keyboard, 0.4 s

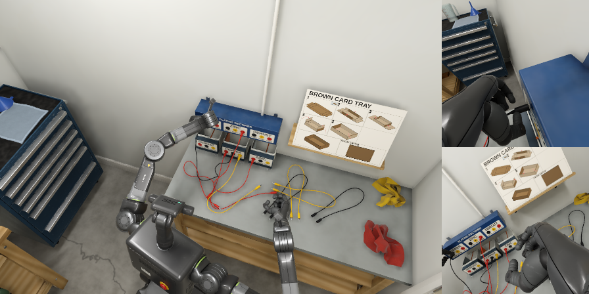R 194 1232 631, -54 42 73, 81 1 59, 9, tips 17 29 106, 18 64 108, 6 43 74, -10 40 66, -22 39 59. L -124 1362 1153, 18 90 39, 96 -7 -29, 9, tips 17 -29 106, 18 -64 108, 7 -43 74, -10 -41 64, -21 -39 58. Base. Camera 1602, -1 81 59, 100 1 0

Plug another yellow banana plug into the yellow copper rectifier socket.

L> a20 r16 s63 ring 0 1 2 little 0 0 2
